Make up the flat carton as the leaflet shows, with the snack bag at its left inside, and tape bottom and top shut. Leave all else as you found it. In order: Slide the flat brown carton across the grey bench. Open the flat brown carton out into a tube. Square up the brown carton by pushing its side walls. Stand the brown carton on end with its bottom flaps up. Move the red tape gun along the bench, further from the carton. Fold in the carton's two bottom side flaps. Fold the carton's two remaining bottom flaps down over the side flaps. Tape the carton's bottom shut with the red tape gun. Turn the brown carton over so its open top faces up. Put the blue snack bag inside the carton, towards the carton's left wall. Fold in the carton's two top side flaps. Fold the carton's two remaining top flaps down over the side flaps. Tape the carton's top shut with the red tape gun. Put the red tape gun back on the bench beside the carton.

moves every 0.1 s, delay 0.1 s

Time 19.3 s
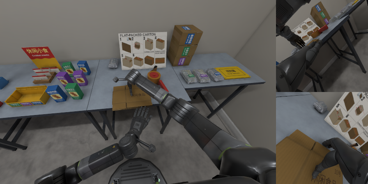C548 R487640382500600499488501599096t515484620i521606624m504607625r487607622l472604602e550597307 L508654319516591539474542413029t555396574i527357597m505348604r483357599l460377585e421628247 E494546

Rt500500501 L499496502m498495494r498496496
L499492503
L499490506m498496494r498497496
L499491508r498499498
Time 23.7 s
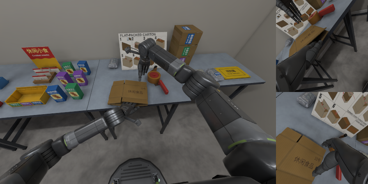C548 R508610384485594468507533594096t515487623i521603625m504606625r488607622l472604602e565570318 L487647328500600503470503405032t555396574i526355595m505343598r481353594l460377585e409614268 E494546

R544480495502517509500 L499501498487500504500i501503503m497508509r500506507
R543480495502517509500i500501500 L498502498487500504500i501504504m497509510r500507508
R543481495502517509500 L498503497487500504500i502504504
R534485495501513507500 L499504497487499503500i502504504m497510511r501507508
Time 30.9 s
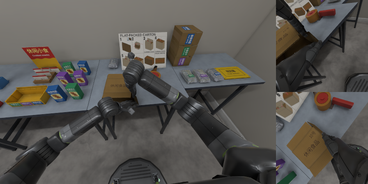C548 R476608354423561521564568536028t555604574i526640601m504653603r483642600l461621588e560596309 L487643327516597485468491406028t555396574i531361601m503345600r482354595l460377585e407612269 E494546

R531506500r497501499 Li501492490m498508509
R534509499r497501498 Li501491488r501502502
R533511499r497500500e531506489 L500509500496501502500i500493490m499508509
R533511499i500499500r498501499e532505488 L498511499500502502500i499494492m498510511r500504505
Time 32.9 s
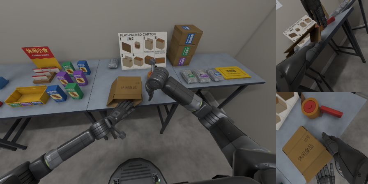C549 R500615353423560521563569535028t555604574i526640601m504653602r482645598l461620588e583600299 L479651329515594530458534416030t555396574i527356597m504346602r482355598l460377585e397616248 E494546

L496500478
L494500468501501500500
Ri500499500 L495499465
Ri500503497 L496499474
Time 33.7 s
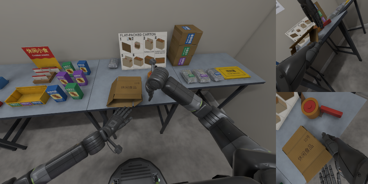C549 R500615353423560521563569535029t555604574i526642599m504653602r482645598l461620588e583600299 L477651315516594531457535417030t555396574i527356597m504346602r482355598l460377585e393615236 E494546

Ri500500499
Ri501503496
R506498507500497500500 L494494489495498502500
R514497519500492500500 L485486473488493505500e489490500
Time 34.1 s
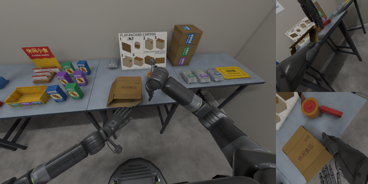C548 R500615354423560520563569536028t555604574i526640601m504653602r482645598l461621588e583600300 L476650314515595529458532415030t555396574i527356597m504346602r482355598l460377585e392615237 E494546

R515496522500491500500 L479480465483490506500
R509498512i500503496 L478478466482488503500
L480479479482486497500
L482480493482484490500
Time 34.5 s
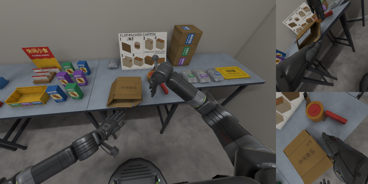C548 R504614359421560513560569541028t555604574i526640601m504653602r482645598l461621588e585598300 L468642301509599508471510405030t555396574i527356597m504346602r482355598l460377585e387611236 E494546

R500499500 L484480504482482484500
L485480508483481482500
L486481509483481482500
L486481508484481482500
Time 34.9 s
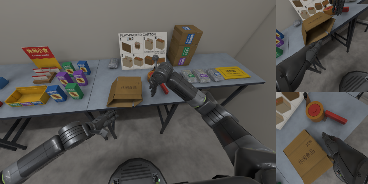C548 R504614359421560513560569540028t555604574i526640601m504653602r482645598l460621588e586598300 L463635303533594490497490401030t555396574i527356597m504346602r482355598l460377585e384607237 E494546

L485481507484481482500
L486482507484482482500
Rl500499501 L486482507483482482500
Rl500502497 L486483507483481482500
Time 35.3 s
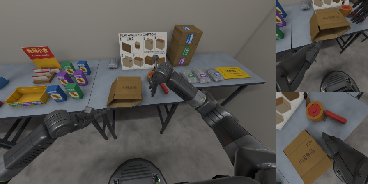C548 R504614359421560513560569540028t555604574i526641601m504653602r482645598l461620588e586598300 L458627305559579482517466407030t555396574i527356597m504346602r482355598l460377585e381603236 E494546

L486483506484481482500
L486482505484481482500
L487482505484481482500
L487483505484482482500
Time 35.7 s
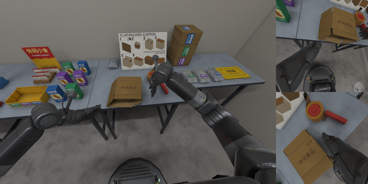C548 R504614359421560513560569540028t555604574i526641601m504653602r482645598l461621588e586598300 L453619308581557486528441424030t555396574i527356597m504346602r482355598l460377585e378600233 E494546

L488485510485483482500
Ri500499500 L490488517486484484500
Ri500503496 L493492528488486486500
L495496538489488489500
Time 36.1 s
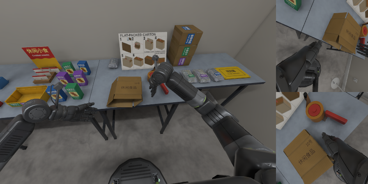C548 R504614359422561513560569540028t555604574i526639603m504653602r482645598l461621588e586598300 L449613315594535497527421444030t555396574i527356597m504346602r482355598l460377585e379601234 E494546

L497500547491489490500
L498501553492490491500
L499502554493491492500
Ri500499500 L499502554493491492500
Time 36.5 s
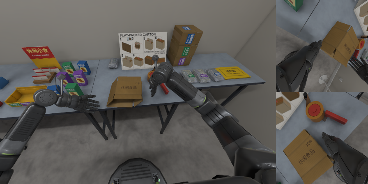C549 R504614359422561513560569540028t555604574i526641601m504653602r482645598l461621588e586598300 L447613336597522506522412458030t555396574i527356597m504346602r482355598l460377585e387606249 E494546

Ri501503496 L499503555492491492500
L499502553492491492500
L499501540494492494500
L500500519
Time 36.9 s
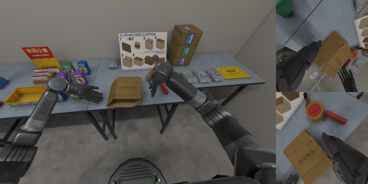C549 R504614359422561513560569540028t555604574i527641601m504653602r482645598l461621588e586598300 L447614357598511515516406470030t555396574i527356597m504346602r482355598l460377585e395605265 E494546

Ri500499500
Ri500503496
hold
L501499500
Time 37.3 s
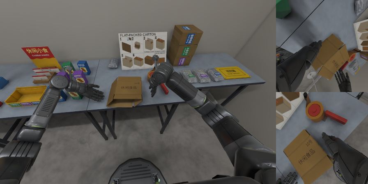C548 R504614359422560513560569540028t555604574i526640601m504653602r482645598l461621588e586598300 L447614358598511517516406470030t555396574i527356597m504346602r482355598l460377585e396605266 E494546

R500499499l500499501 L507500500500499500500
R499498499l499502497 L514500499
R498498499i500499500 L518501498500498500500
R498498499i500503496 L518500498
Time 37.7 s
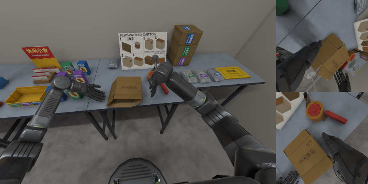C549 R504614359421560513560569540028t555604574i526640601m504653602r482645598l461620589e585598300 L451615358598511518516406470030t555396574i527356597m504346602r482355598l460377585e397606266 E494546

R498498499 L517500498500498500500
R498498499 L518500498
R498498499 L518501499500498500500
R498498499i500499500 L518500499
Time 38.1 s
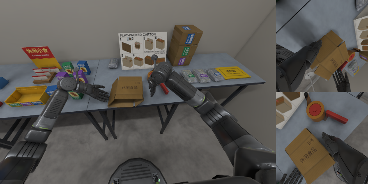C549 R503614359421560513560569540029t555604574i526641600m504653602r482645598l460621588e584598301 L458615358597511521517406471030t555396574i527356597m505346602r482355598l460377585e400608266 E494546

R498498500i501502497 L517501499500498500500
R497498499i501503496 L517501498
R494496499 L514501498500499500500m499500499
R490493498 L511500499500499500500m499500499
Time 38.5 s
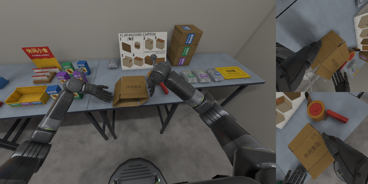C549 R501613359421560513560569540028t555604574i527640601m504653602r482645598l460621588e583597301 L464616358597512522518406471030t555396574i527356597m505347603r482355598l460377585e402610266 E494546

R482490498 L507499499m499499498
R475488497i500503496
R471489497i500503496 L502500499m498501501r501503503
R470492497i500503495l500502497 L501500499501500498500m498501501
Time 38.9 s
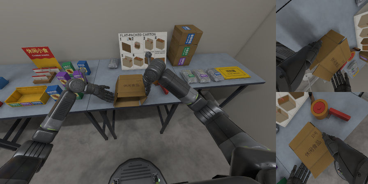C548 R492609358422561513560569540029t555604574i527642599m504653602r482645598l460622587e575596305 L465616358596513523519406471030t555396574i527356597m505346601r482354597l460377585e403610267 E494546

R471496497l500502497 L501500498502499498500m498501501r500503502
R472499497i500502495l500502497 L500500496503499496500m498501501r500500499
R476501498l499502496e482498505 L495500494505498490500m498501502
R480503498i500501496l499501496 L490500493506498484500r500501501
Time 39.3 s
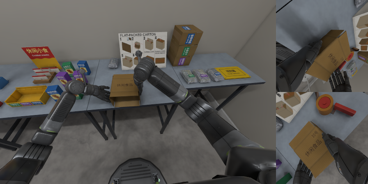C549 R482609358422561513561569540030t555604574i526644596m504653602r482645598l461623586e566595308 L464616357596507526516407468030t555396574i527356597m505346601r483354596l460377585e402612263 E494546

R483504498i500500499r500500499l500498500 L487500493507497481500r500501501
R485505498i500498503m501499501l500499499 L487501493507497480500m497501501
R486506499i500498503r500499501l499500498 L487502493507497479500r499501502
R487506498i500498504 L488502493506497480500
